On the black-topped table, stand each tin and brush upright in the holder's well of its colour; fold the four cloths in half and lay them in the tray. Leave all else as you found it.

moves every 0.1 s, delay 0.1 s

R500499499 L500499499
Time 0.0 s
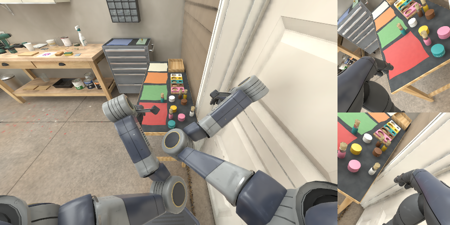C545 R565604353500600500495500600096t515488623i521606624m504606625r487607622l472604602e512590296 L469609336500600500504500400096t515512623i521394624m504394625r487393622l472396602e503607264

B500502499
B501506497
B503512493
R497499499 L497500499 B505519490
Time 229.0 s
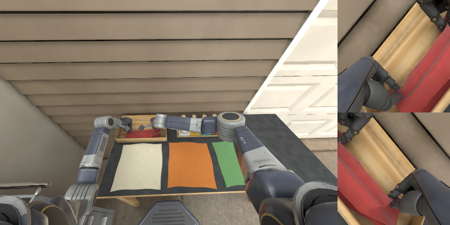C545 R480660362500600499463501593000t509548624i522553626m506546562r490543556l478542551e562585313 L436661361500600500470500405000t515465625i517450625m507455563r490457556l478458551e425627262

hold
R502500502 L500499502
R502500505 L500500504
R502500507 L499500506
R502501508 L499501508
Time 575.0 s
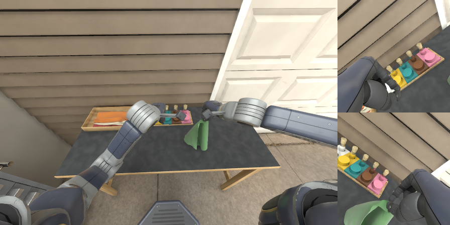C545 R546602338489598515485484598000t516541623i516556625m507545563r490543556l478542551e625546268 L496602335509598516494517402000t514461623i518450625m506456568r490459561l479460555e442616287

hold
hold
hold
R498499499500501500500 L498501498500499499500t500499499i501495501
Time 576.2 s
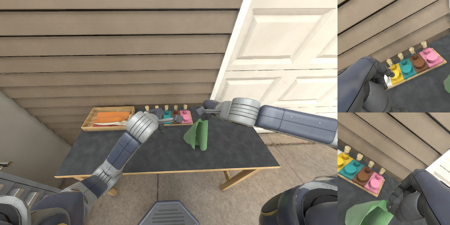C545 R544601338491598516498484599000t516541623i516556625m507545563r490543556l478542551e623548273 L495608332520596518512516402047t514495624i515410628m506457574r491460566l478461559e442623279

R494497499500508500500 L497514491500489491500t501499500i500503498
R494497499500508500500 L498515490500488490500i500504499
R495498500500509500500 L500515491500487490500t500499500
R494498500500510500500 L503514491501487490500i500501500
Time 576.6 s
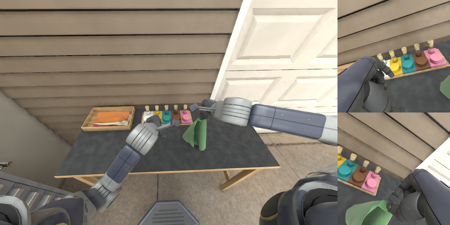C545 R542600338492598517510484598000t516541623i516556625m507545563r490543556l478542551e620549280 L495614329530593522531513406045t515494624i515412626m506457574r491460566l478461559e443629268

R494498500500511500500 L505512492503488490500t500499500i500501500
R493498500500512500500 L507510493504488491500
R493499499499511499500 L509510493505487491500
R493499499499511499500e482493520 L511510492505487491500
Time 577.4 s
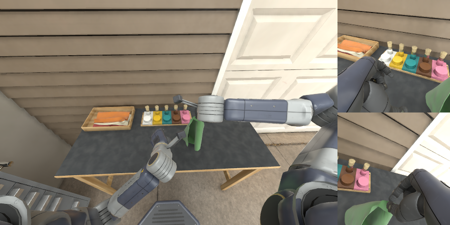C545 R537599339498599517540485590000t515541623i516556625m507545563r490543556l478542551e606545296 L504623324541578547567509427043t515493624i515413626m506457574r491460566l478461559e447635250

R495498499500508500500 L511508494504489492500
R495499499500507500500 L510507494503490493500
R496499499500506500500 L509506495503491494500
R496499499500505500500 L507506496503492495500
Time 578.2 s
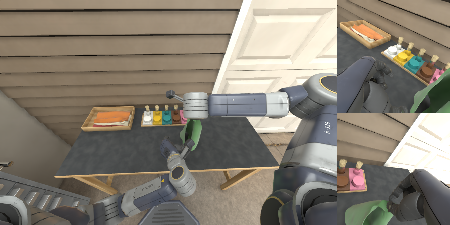C545 R535599339501599517556486581000t515541623i516556625m507545563r490543556l478542551e596543303 L512628322538566565585502448043t515493624i515413626m506457574r491460566l478461559e451634254

R498500500500503500500 L502501498501498498500
R498500499 L501501498
hold
Ri503482492
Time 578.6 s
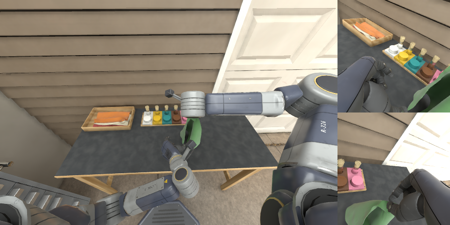C545 R534599339501599516559486580000t515541623i516556625m507545563r490543556l478542551e594544304 L513629321538564567587500450043t515493624i515413626m506457574r491460566l478461559e451634255

hold
hold
L499499499
hold
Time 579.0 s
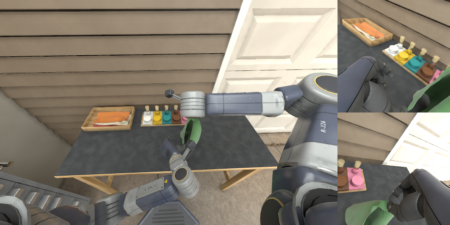C545 R534599339501599516559486580000t515541623i516556625m507545563r490543556l478542551e594544304 L513629321538564567587500450043t515493624i515413626m506457574r491460566l478461559e451634255

hold
hold
hold
hold
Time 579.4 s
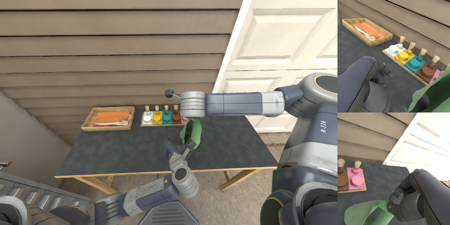C545 R534599339501599516559486580000t515541623i516556625m507545563r490543556l478542551e594544304 L513629321538564567587500450043t515493624i515413626m506457574r491460566l478461559e451634255

hold
hold
hold
hold
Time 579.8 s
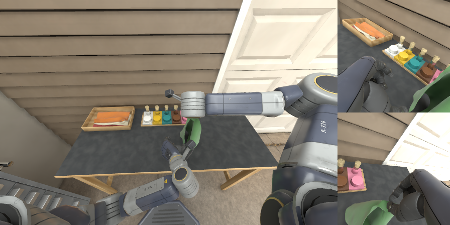C545 R534599339501599516559486580000t515541623i516556625m507545563r490543556l478542551e594544304 L513629321538564567587500450043t515493624i515413626m506457574r491460566l478461559e451634255

hold
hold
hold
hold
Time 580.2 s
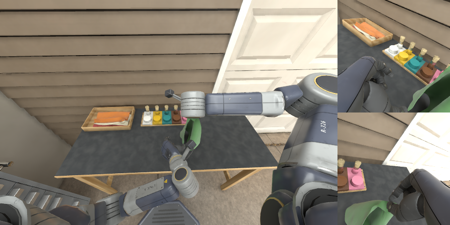C545 R534599339501599516559486580000t515541623i516556625m507545563r490543556l478542551e594544304 L513629321538564567587500450043t515493624i515413626m506457574r491460566l478461559e451634255

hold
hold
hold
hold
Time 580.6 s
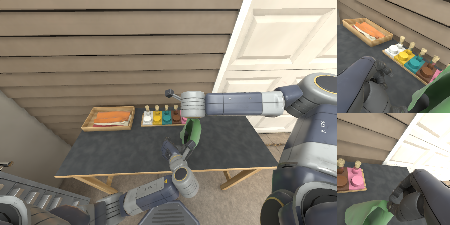C545 R534599339501599516559486580000t515541623i516556625m507545563r490543556l478542551e594544304 L513629321538564567587500450043t515493624i515413626m506457574r491460566l478461559e451634255

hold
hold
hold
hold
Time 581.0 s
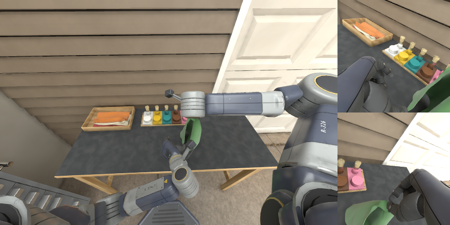C545 R534599339501599516559486580000t515541623i516556625m507545563r490543556l478542551e594544304 L513629321538564567587500450043t515493624i515413626m506457574r491460566l478461559e451634255

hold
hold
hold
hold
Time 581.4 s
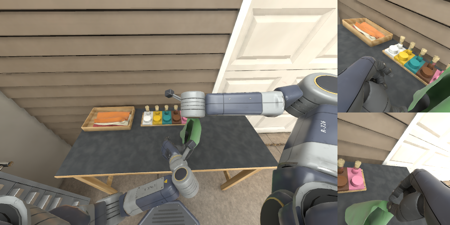C545 R534599339501599516559486580000t515541623i516556625m507545563r490543556l478542551e594544304 L513629321538564567587500450043t515493624i515413626m506457574r491460566l478461559e451634255

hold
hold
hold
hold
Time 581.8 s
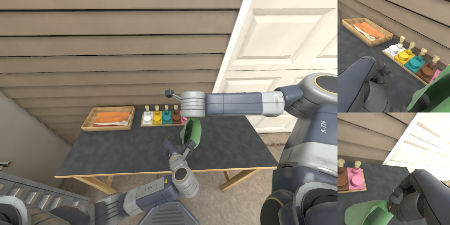C545 R534599339501599516559486580000t515541623i516556625m507545563r490543556l478542551e594544304 L513629321538564567587500450043t515493624i515413626m506457574r491460566l478461559e451634255

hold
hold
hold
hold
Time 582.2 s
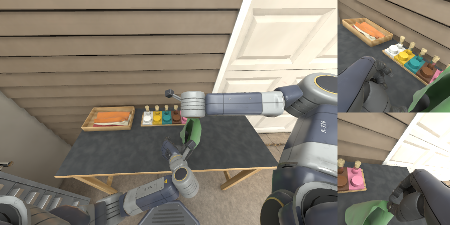C545 R534599339501599516559486580000t515541623i516556625m507545563r490543556l478542551e594544304 L513629321538564567587500450043t515493624i515413626m506457574r491460566l478461559e451634255

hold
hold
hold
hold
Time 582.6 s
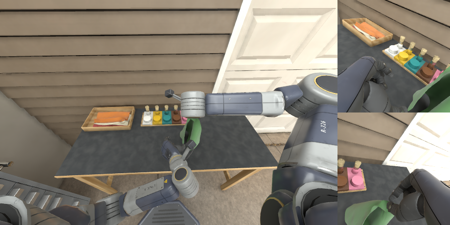C545 R534599339501599516559486580000t515541623i516556625m507545563r490543556l478542551e594544304 L513629321538564567587500450043t515493624i515413626m506457574r491460566l478461559e451634255

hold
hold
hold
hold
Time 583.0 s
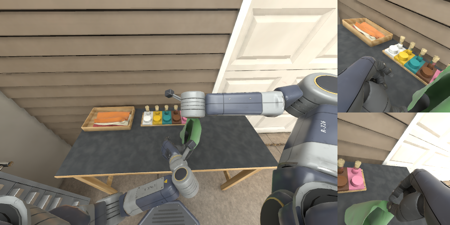C545 R534599339501599516559486580000t515541623i516556625m507545563r490543556l478542551e594544304 L513629321538564567587500450043t515493624i515413626m506457574r491460566l478461559e451634255

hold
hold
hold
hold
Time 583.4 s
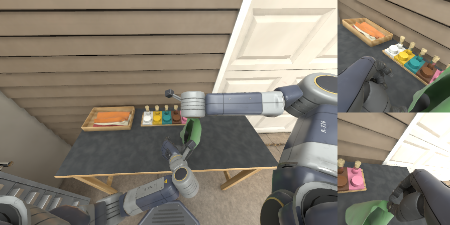C545 R534599339501599516559486580000t515541623i516556625m507545563r490543556l478542551e594544304 L513629321538564567587500450043t515493624i515413626m506457574r491460566l478461559e451634255

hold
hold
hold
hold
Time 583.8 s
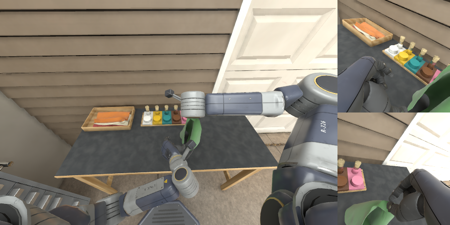C545 R534599339501599516559486580000t515541623i516556625m507545563r490543556l478542551e594544304 L513629321538564567587500450043t515493624i515413626m506457574r491460566l478461559e451634255

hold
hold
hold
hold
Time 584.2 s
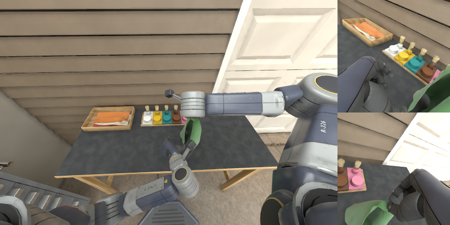C545 R534599339501599516559486580000t515541623i516556625m507545563r490543556l478542551e594544304 L513629321538564567587500450043t515493624i515413626m506457574r491460566l478461559e451634255

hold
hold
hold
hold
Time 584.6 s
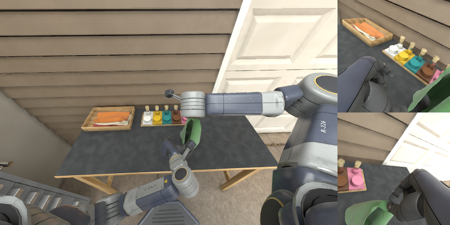C545 R534599339501599516559486580000t515541623i516556625m507545563r490543556l478542551e594544304 L513629321538564567587500450043t515493624i515413626m506457574r491460566l478461559e451634255

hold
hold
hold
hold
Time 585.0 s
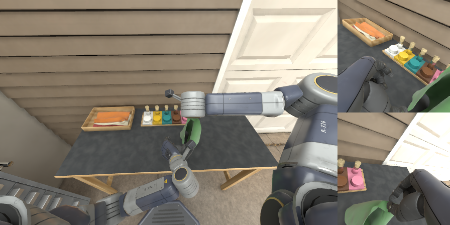C545 R534599339501599516559486580000t515541623i516556625m507545563r490543556l478542551e594544304 L513629321538564567587500450043t515493624i515413626m506457574r491460566l478461559e451634255

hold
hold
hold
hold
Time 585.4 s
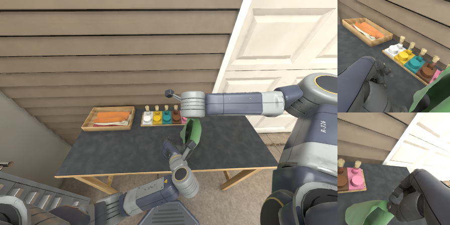C545 R534599339501599516559486580000t515541623i516556625m507545563r490543556l478542551e594544304 L513629321538564567587500450043t515493624i515413626m506457574r491460566l478461559e451634255

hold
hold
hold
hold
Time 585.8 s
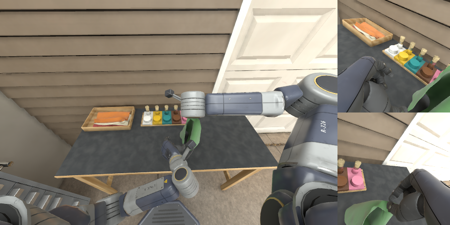C545 R534599339501599516559486580000t515541623i516556625m507545563r490543556l478542551e594544304 L513629321538564567587500450043t515493624i515413626m506457574r491460566l478461559e451634255

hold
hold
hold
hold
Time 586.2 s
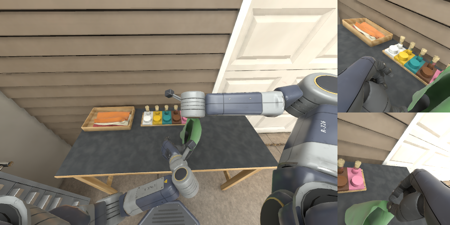C545 R534599339501599516559486580000t515541623i516556625m507545563r490543556l478542551e594544304 L513629321538564567587500450043t515493624i515413626m506457574r491460566l478461559e451634255

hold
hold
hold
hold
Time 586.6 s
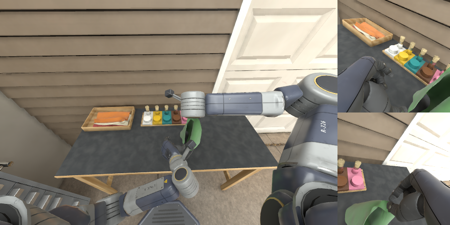C545 R534599339501599516559486580000t515541623i516556625m507545563r490543556l478542551e594544304 L513629321538564567587500450043t515493624i515413626m506457574r491460566l478461559e451634255

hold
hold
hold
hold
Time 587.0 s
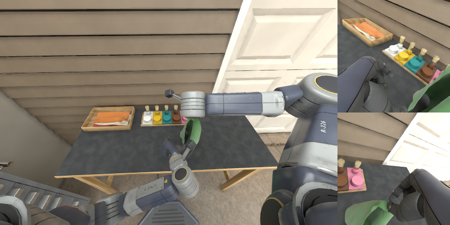C545 R534599339501599516559486580000t515541623i516556625m507545563r490543556l478542551e594544304 L513629321538564567587500450043t515493624i515413626m506457574r491460566l478461559e451634255

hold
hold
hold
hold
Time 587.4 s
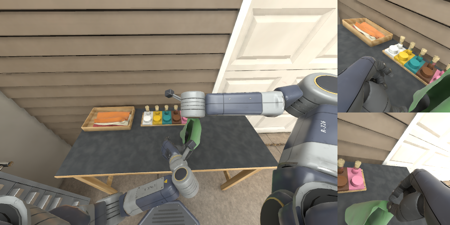C545 R534599339501599516559486580000t515541623i516556625m507545563r490543556l478542551e594544304 L513629321538564567587500450043t515493624i515413626m506457574r491460566l478461559e451634255

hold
L504503499500497500500t500498500i500501500
L508506500500495500500t500495500i500509500
L511509501500493500500t500495500i500510500
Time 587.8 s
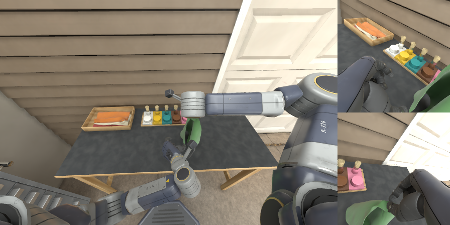C545 R534599339501599516559486580000t515541623i516556625m507545563r490543556l478542551e594544305 L514630322536564568588500453042t515492624i515414626m506457574r491460566l478461559e452633256

L513511502500492500500t500495501i500504500
L513511504500492500500t500496501i500503500e518495510
L511512507500493500500t500497500e518497504
L508512508500495500500t500497500e514498501
